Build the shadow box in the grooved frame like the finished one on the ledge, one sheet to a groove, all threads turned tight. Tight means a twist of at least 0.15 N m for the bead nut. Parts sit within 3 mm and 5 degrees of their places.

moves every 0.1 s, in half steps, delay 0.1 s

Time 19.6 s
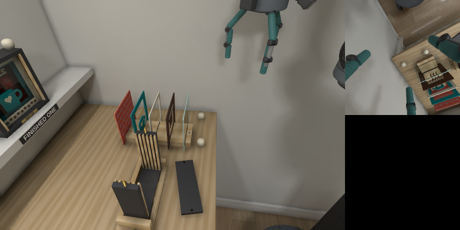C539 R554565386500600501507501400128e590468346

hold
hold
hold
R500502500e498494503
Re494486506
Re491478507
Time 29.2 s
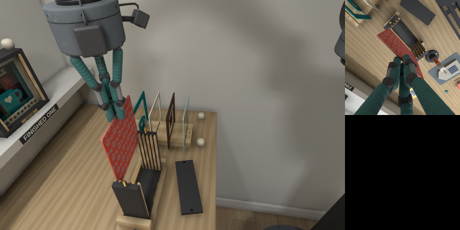C539 R468566328500600500599500485007e523473327

R499582502
R502580501
R502576501
R500568500
R499550502
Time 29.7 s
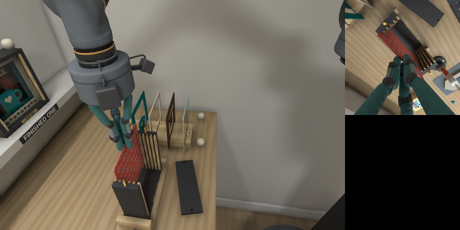C539 R468588328500600499599500485007e516482328

R499530502502500501510
R500512500502502501508
R502504501
R500500500
hold
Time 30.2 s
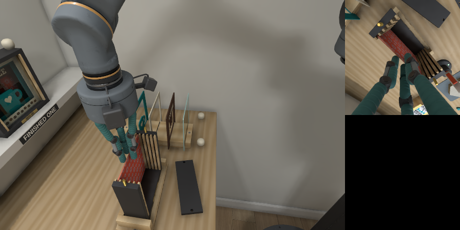C539 R468594328500600500599500484015e515484328

hold
hold
R502486501
R502470504500500500511
R510452522
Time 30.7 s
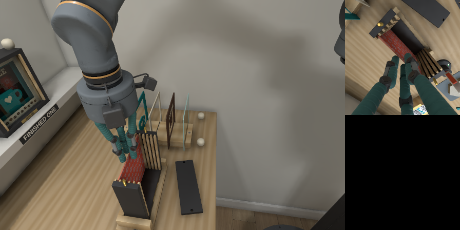C539 R468592328500600500599500484015e516482328

R519444546500498500523
R530460571
R538484588498500499522
R540498594
R540500594500500500517
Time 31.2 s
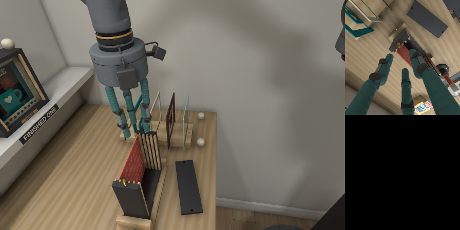C539 R475583346500600500599500484049e525475340

R540500594
R540500594501500498520
R539502591
R537506587501500498508
R530508574
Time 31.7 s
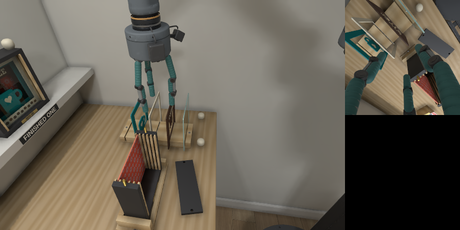C539 R486583372500600500599500485073e532475356

R525508559
R518512541
R511514525
R504510512
hold
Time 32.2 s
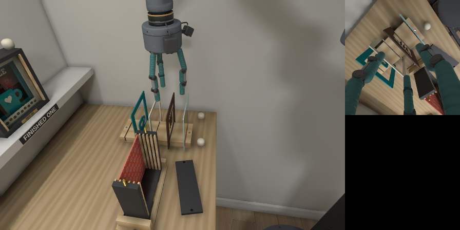C539 R491586384500600500599500485076e534478362

hold
hold
hold
R499508497500500500491
R501516498500500500481
R501520498
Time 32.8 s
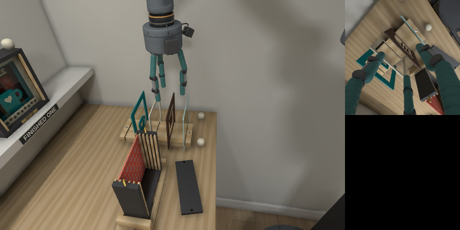C539 R491587384500600500599500485072e533478362

R503522499500500500477
R503522499
R503522499499500502483
R501522498
R500522500500502500485
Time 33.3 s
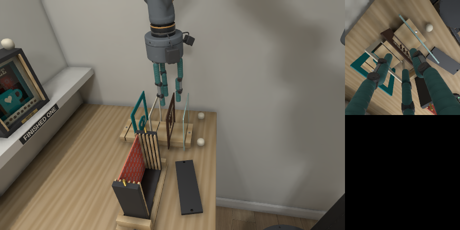C539 R492593384500600500599500485038e532481364

R500520500
R500518500500500500471
R500512500
R499506502
hold
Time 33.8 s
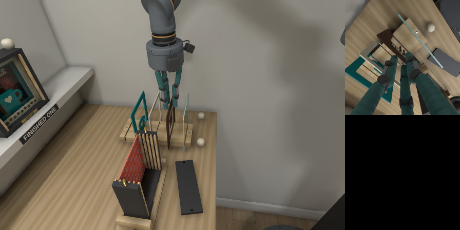C539 R492598384500600500599500484012e530484364

hold
hold
R500486500e512494500
R500468500
R502440501
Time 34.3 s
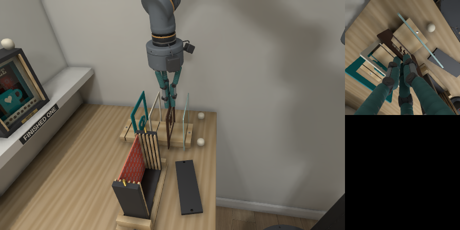C539 R491596384500600500599500484007e532482364

R501416498
R499402497
R501398498
R500398500
R499398497
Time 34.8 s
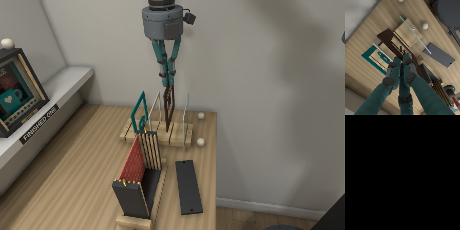C539 R492571384500600500599501484007e540470359

R491400483
R484410465
R474436438
R467464415
R462486403
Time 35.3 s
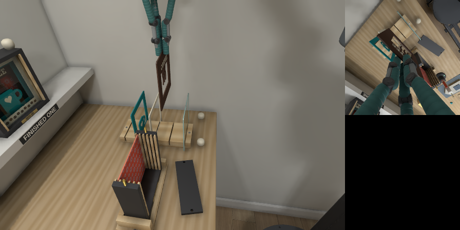C539 R488549374500600500599500484007e541463350

R462498403
R461500405
R462500403
R462502403
R463502406
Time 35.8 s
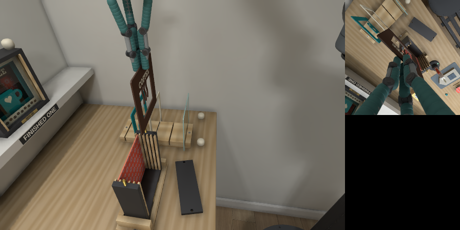C539 R478548347500600500599500484007e534464335

R466508417
R473514432
R483520457
R492522479
R497514493
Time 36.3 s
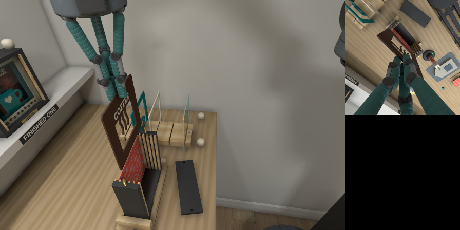C539 R471552328500600500599500484007e528466326

R498504499
hold
hold
R502510501
R502518501
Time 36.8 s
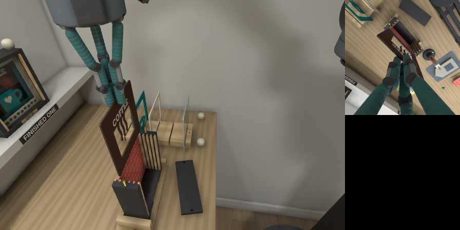C539 R470554328500600500599500484007e528467326

R501520503
R499518502498500499500
R500518500
R500520500
R500536500
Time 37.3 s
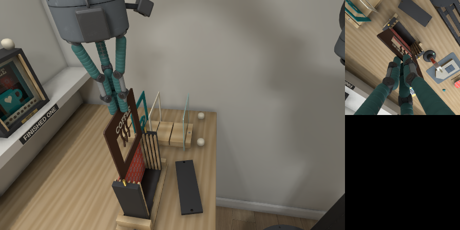C539 R470559328501600499599499484007e527468327

R500552500
R500564500e488524509
R501572503
R501574503
R500574500
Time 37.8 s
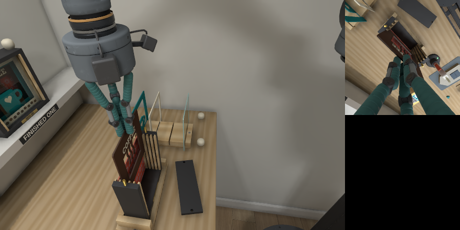C539 R471577328501600499599499484007e522475329

R500568500
R500560500
R500542500
R500526500502500501510
R500512500502500501508
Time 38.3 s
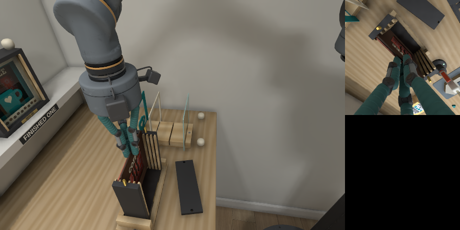C539 R470591328500600499599499484008e517482328

hold
hold
hold
hold
hold
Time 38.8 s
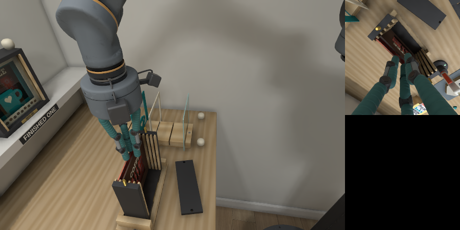C539 R470592328500600500599500484015e517482328

hold
R501486503
R500472507500500500511
R499460530
R495456555499500502522
